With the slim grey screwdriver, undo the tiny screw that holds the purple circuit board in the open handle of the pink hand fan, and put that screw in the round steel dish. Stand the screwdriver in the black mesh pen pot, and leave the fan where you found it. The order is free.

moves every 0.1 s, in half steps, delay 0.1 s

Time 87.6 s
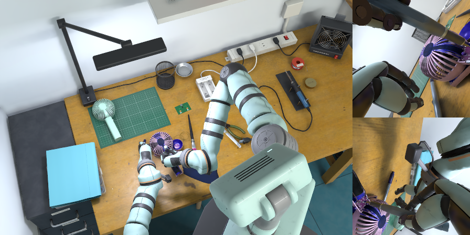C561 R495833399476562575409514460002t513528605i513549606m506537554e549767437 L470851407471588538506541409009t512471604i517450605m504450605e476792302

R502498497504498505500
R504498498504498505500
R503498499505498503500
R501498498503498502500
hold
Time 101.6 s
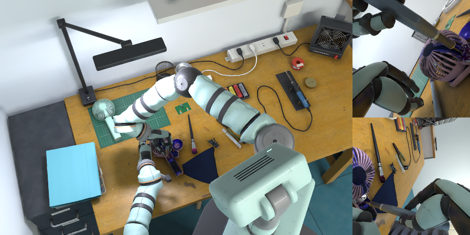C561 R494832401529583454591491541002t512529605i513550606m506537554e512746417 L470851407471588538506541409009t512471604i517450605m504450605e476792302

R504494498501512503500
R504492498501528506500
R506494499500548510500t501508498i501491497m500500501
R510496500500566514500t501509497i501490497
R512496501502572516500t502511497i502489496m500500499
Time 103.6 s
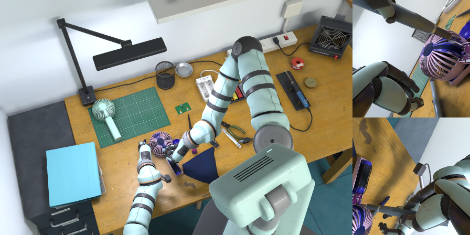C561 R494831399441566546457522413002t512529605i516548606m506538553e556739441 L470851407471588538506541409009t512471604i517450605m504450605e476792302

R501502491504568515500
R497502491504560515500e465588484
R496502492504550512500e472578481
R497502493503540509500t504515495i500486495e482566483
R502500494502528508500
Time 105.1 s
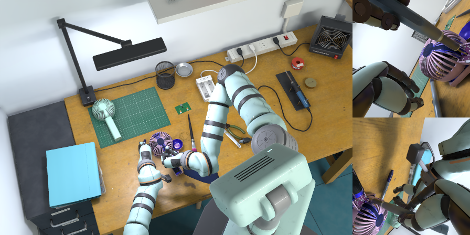C561 R495833399474557578409514460002t515529605i513550606m506537554e547768436 L470851407471588538506541409009t512471604i517450605m504450605e476792302

hold
hold
hold
Rt498507498i501492497
hold
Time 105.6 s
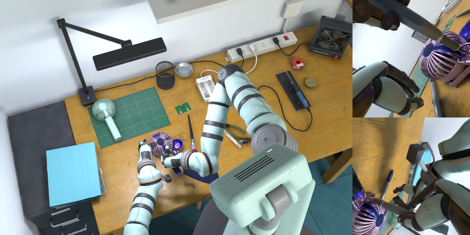C561 R495833399474557578409514460002t515529605i513550606m506537554e547768436 L470851407471588538506541409009t512471604i517450605m504450605e476792302

hold
R501498498501502498500
R501498498503504495500
R499498497504504493500
R498498496504504493500
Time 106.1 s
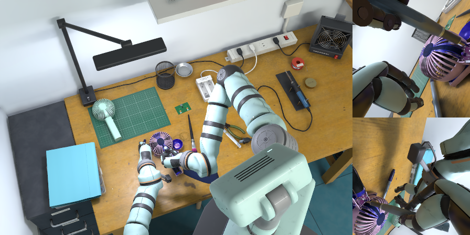C561 R495833399477557579409516462002t513529605i513549606m506537554e546768436 L470851407471588538506541409009t512471604i517450605m504450605e476792302

R499498497504504493500
R500498500503504495500
hold
hold
R502498497501498503500
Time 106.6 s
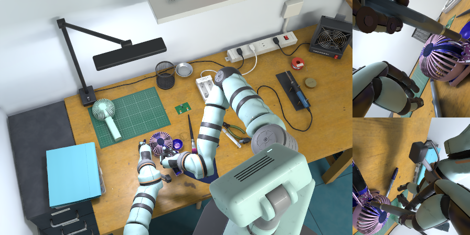C561 R494833400482556581409521465002t513529605i513549606m506537554e545770435 L470851407471588538506541409009t512471604i517450605m504450605e476792302

R502498497499496504500
R502496497496494507500
R504496498496494507500
R503498499496496507500
R501498498496496507500
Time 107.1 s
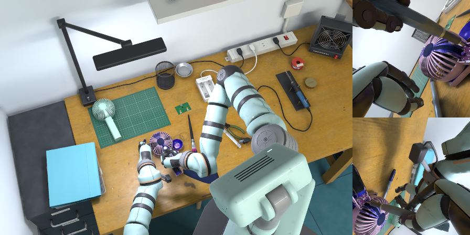C561 R495833400476557579409516461002t513529605i513549606m506537554e546769436 L470851407471588538506541409009t512471604i517450605m504450605e476792302

hold
R502496497
R502496497
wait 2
R501498498
R501500498
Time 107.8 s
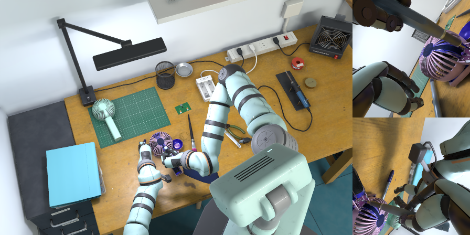C561 R495834400473558577410513459002t513529605i513549606m506537554e548768436 L470851407471588538506541409009t512471604i517450605m504450605e476792302

R501500498
R501502498
R501502498
R503502499
Rt501508497
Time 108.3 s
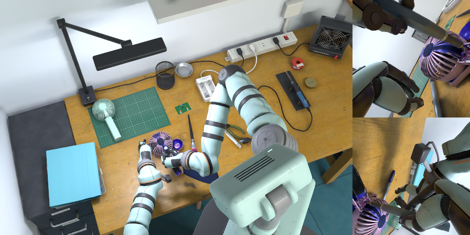C561 R495835400473557577410513459002t512529605i513550606m506537554e548768436 L470851407471588538506541409009t512471604i517450605m504450605e476792302

R500500500t502509497i502490497
Rt502511496i502489496m500500499
Rt502512497i502487496
Rt502513496i502486495
R502500501500498500500t503514495i503485494
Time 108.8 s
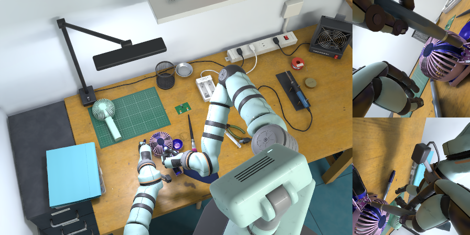C561 R495835400473557577410513459001t512529604i513549606m506537554e548769436 L470851407471588538506541409009t512471604i517450605m504450605e476792302

R503500499501492498500e495482504
R503500499499484497500
R503500502499476494500
R505500503498468492500
R505498503500464490500
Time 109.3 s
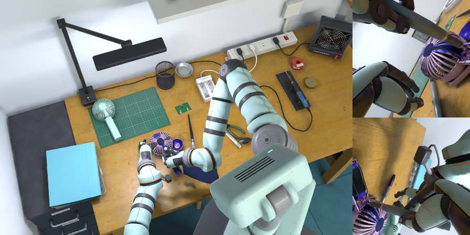C561 R495835400463559572417515446001t512529604i514549606m506537553e548763438 L470851407471588538506541409009t512471604i517450605m504450605e477792302

R505500503500464490500
R503500502498464492500e509448508
R503498502498464492500
R502500504500464490500
R502498504500464490500e527468506
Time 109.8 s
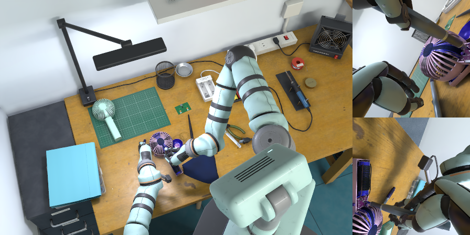C561 R495835400446563556442520421001t512529604i514549606m506537553e551749440 L470851407471588538506541409009t512471604i517450605m504450605e476792302

R504498505498464489500
R504500505498464489500
R502500504498462492500
R501498503498462492500
R501498503500464490500t503514495i501486495m500500499
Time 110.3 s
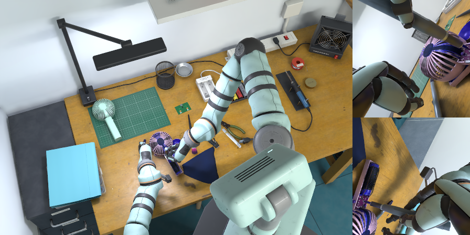C561 R495835400435568534474522406001t512529604i514549606m506537553e558741441 L470851407471588538506541409009t512471604i517450605m504450605e476792302

R501498503498464492500
R501498503498464492500
R501498506501464491500
R499498504501464491500
R501498503498464492500
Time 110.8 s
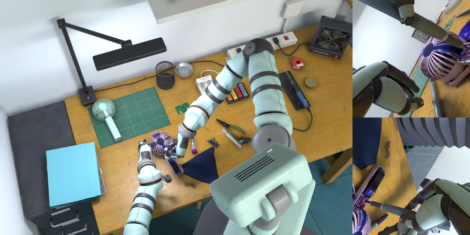C561 R495835401433574510509522403001t513530604i513550606m506537552e565743442 L470851407471588538506541409009t512471604i517450605m504450605e476792302

R499498502498464492500
R498500503498464492500
R498500503498464492500
R499498502500464493500
R497498501501462491500
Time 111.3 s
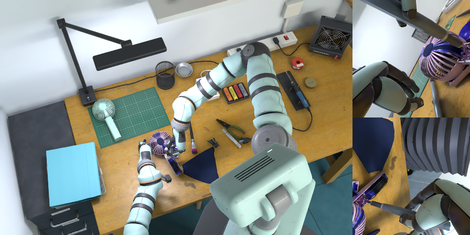C561 R495835401440579487543518412001t513530604i513550606m506537552e563747442 L470851407471588538506541409009t512471604i517450605m504450605e476792302

R496498502501462491500
R496500502500464493500
R497500501498464492500
R499498502500464490500
R497498501501464491500
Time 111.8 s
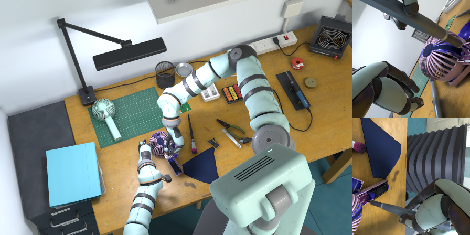C561 R495834401454582467572513432001t513530604i513550606m506537552e553749441 L470851407471588538506541409009t512471604i517450605m504450605e476792302

R496500499500464493500
R496500499500464493500
R497500501501462491500
R497498501501462491500
R496500499501464491500
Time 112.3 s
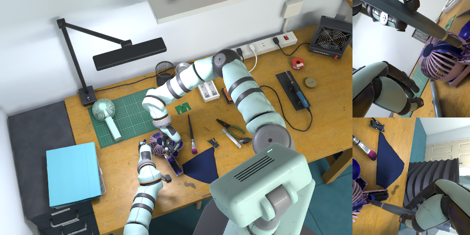C561 R495834401475585454592506461001t513530604i513550606m506537552e541750437 L470851407471588538506541409009t512471604i517450605m504450605e476792302

R497500498501464491500
R497500498500464493500
R496500499498464492500
R496500499501462491500
R497500498501462491500
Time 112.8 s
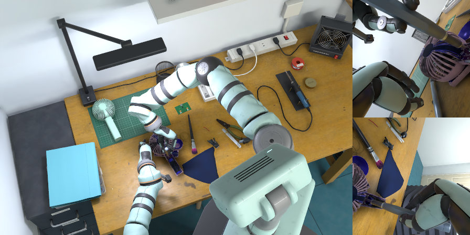C561 R494834401498585448600498494001t513530604i513550606m506537552e528750430 L470851407471588538506541409009t512471604i517450605m504450605e476792302

R497500498500464493500
R497500498500464493500
R498500496500462493500
R498500496500464493500t502512496i503484494
R498500499502470494500
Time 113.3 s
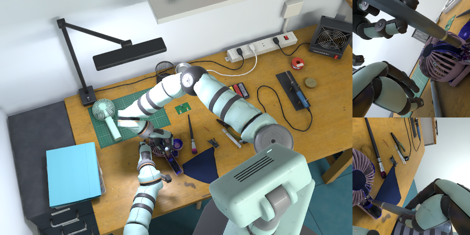C561 R494834401523584450595491529001t513530604i513550606m506537552e517750421 L470851407471588538506541409009t512471604i517450605m504450605e476792302

R499500497501478496500
R499496497
R501492496500496500500
R503486495
R502480494t500509498i501488496
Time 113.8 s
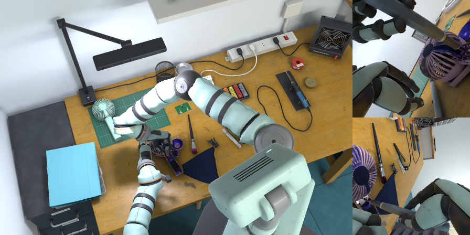C561 R494834401532583454590489541001t514530604i514549606m506537552e512750417 L470851407471588538506541409009t512471604i517450605m504450605e476792302

Rt500505499i501492497
Rt500506498m499500501
Rt500508498
R501496498i501493498m500500502
hold
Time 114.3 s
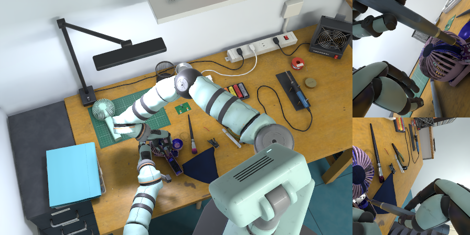C561 R494832401531583454590489541002t513528605i514549605m505537553e513748417 L470851407471588538506541409009t512471604i517450605m504450605e476792302

hold
hold
hold
R502494497501512503500
R504492498503528507500
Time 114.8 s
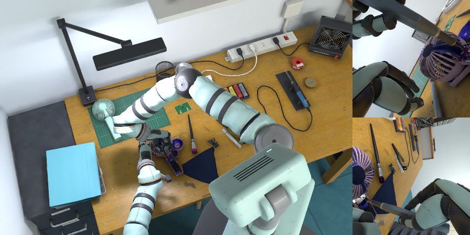C561 R494832401531583453591489540002t513528605i514549606m506537554e513748417 L470851407471588538506541409009t512471604i517450605m504450605e476792302

R507494500502548511500i501491497
R510496500500566514500t501509497i501490497
R512496501502572516500t501511496i502489496m500500499
R511496498502574516500t501512496i502488496
R509496494500574517500t501513496i502486495
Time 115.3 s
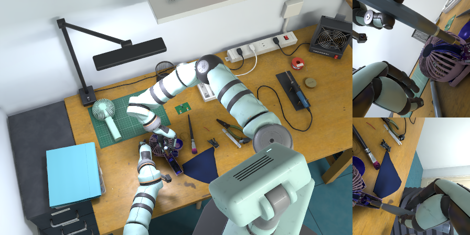C561 R494831401493586449599500487002t513529605i514549606m506537554e528748430 L470851407471588538506541409009t512471604i517450605m504450605e476792302

R509496494502574518500t501515495i502485494m500500499e590496542
R509496494502572516500
R507496493500574517500
R507498493502574518500
R507498493500572517500
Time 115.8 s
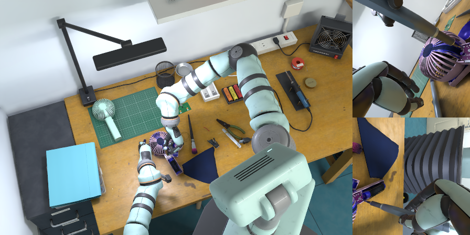C561 R495831400450582473566515426001t513529605i513548605m506537553e553747441 L470851407471588538506541409009t512471604i517450605m504450605e476792302

R506498492500574517500
R504498491503572517500
R504498491502560516500
R502496487498546513500
R500494486498542511500e430440486 Le502500504
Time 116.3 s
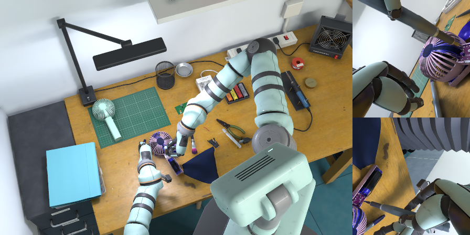C561 R495832400434574513507523403001t513529605i513548605m506537553e567743442 L470851407471588538506541409009t512471604i517450605m504450605e476792302

R499494487501548513500e431464487
R499498494504562515500e465510495
R502500494504570515500e491556503
R504502493504572515500
R502500494504570515500
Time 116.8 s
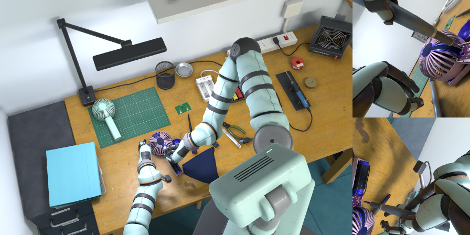C561 R494832399442565549451521415001t512529605i513548605m506537553e554740441 L470851407471588538506541409009t512471604i517450605m504450605e476792302

R498502492502566516500
R497502491503556514500
R497502491504544512500
R497500493502532508500
R501498496500522507500
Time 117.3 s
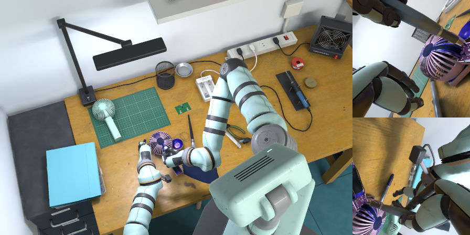C561 R495833399469558575414515452001t512529605i513548605m506537553e548762438 L470851407471588538506541409009t512471604i517450605m504450605e476792302

R501498496501512506500t502511497i502490497
R499498497t501507498i501493498
Rm500500501
hold
hold
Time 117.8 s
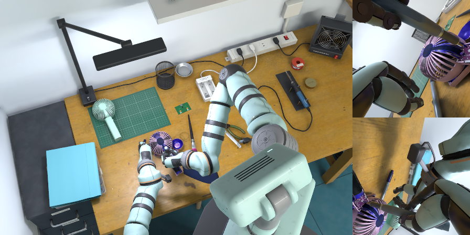C561 R495833399473557577410513459002t513528605i513549606m506537553e548768436 L470851407471588538506541409009t512471604i517450605m504450605e476792302

hold
hold
hold
hold
hold
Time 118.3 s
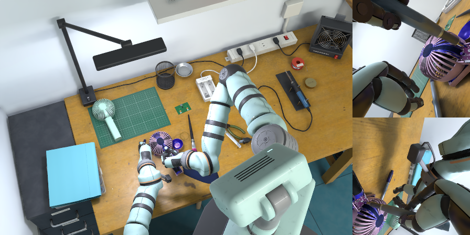C561 R495833399473557577410513459002t513528605i513549606m506537554e548768436 L470851407471588538506541409009t512471604i517450605m504450605e476792302

hold
hold
hold
hold
hold
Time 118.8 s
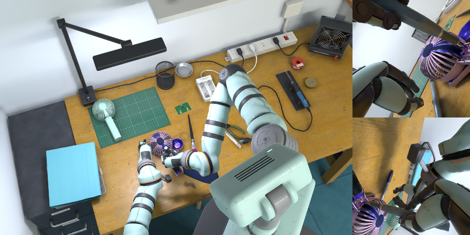C561 R495833399473557577410513459002t513528605i513549606m506537554e548768436 L470851407471588538506541409009t512471604i517450605m504450605e476792302

hold
hold
hold
hold
R500500500497500501500
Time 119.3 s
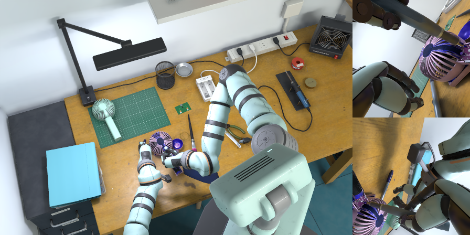C561 R495833399473557577410513459002t513528605i513549606m506537554e548768436 L470851407471588538506541409009t512471604i517450605m504450605e476792302

R499504504
R501504503
R500502500
R501502498
R501502498
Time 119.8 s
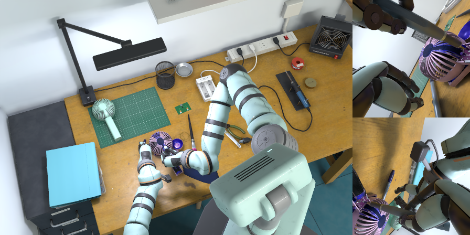C561 R494834400473558576410512459002t512528605i513549606m506537554e549768437 L470851407471588538506541409009t512471604i517450605m504450605e476792302

Rt502508498m500500501
R503500499t502510497i501490496
Rt503511497i502489496m500500499
Rt503512496i502488495
Rt503514495i502487495
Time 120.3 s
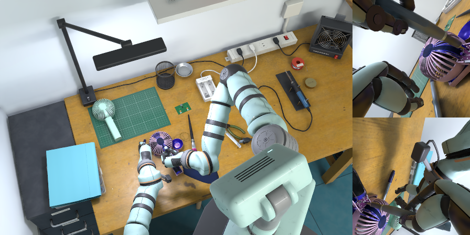C561 R495835400473558576410512459002t512529605i513549606m506537554e549768437 L470851407471588538506541409009t512471604i517450605m504450605e476792302

Rt503515495i503486495
hold
hold
Ri501485494
hold
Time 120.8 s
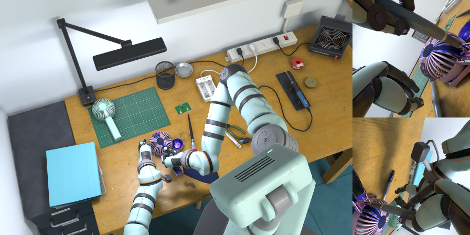C561 R494835400473558577410512459001t513529604i515549606m506537553e549768437 L470851407471588538506541409009t512471604i517450605m504450605e476792302

hold
hold
hold
hold
R502500501498492499500e496482502
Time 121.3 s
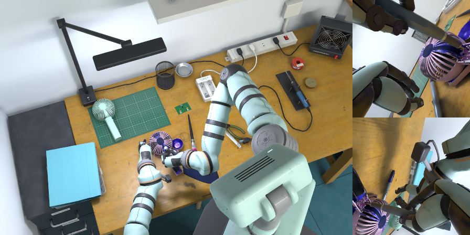C561 R495835400473558576410512459001t512529604i513549606m506537553e549768437 L470851407471588538506541409009t512471604i517450605m504450605e476792302

R502500501499484497500
R503500502500476493500
R506500502498468492500
R506500502498464492500
R503500502498464492500
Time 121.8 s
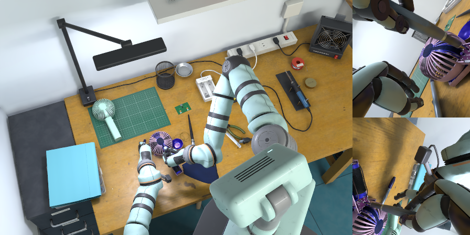C561 R495835400460560569421515440001t512529604i513549606m506537553e550760439 L470851407471588538506541409009t512471604i517450605m504450605e476792302

R502498504500464490500e512448508
R505498503500462490500
R503500502498462492500
R502500504497464491500
R504498505498464489500e522472503
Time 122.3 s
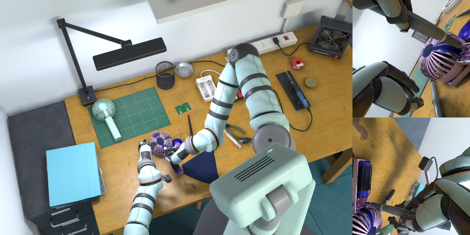C561 R495835400443565551448519417001t512529604i513549606m506537553e554747441 L470851407471588538506541409009t512471604i517450605m504450605e476792302

R504498505500464490500
R501498503498464492500
R501498503498464492500
R501498503498464492500
R501500503498462492500
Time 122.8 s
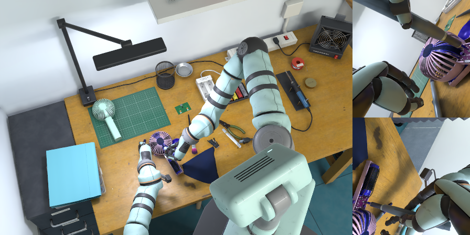C561 R495835401435570528481521404001t512529604i513549606m506537553e560741442 L470851407471588538506541409009t512471604i517450605m504450605e476792302

R501500503498462492500
R502498504500464490500
R502498504501464491500
R499498502500464493500
R498498503498464492500
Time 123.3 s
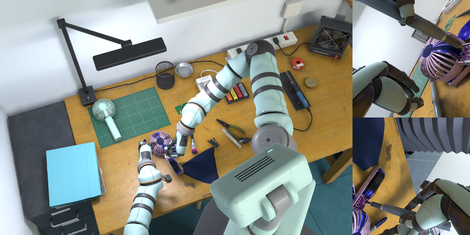C561 R495835401435576505517521404001t512529604i513549606m506537553e566745442 L470851407471588538506541409009t512471604i517450605m504450605e476792302

R498500503498464492500
R499500502498464492500
R499498502498464492500
R498498503500464493500t504514495
R497500501501464491500
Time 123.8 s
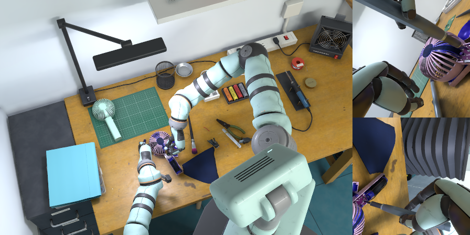C561 R495835401443580482550516415001t512529604i513549606m506537553e561748442 L470851407471588538506541409009t512471604i517450605m504450605e476792302

R497500501500464490500
R497500501498464492500
R499500502500464493500
R499500502501462491500
R497500501501462491500
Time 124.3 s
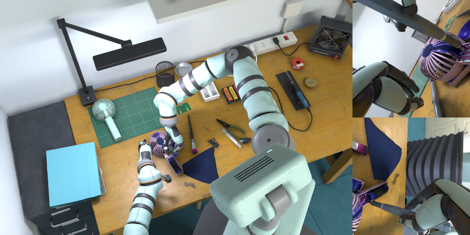C561 R495835402459584464577511437001t513529604i513549606m506537553e551749440 L470851407471588538506541409009t512471604i517450605m504450605e476792302

R496500499500464493500
R497500501500464490500
R497500501500464490500
R497500498500464493500
R497500498500464493500
